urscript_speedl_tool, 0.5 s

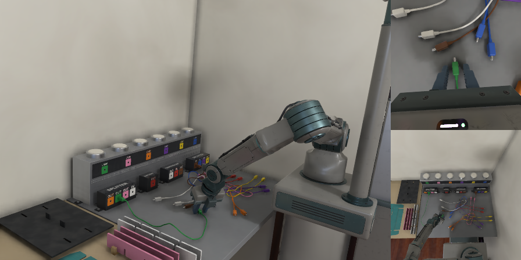R 61 557 1124, -20 87 45, 91 1 40, 30. Camera 573, 2 22 98, 100 -8 0

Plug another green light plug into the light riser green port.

speedl(in_tool([-0.002, 0.000, 0.000, 0.00, 0.00, 0.00]), a=5)
rq_move(254)
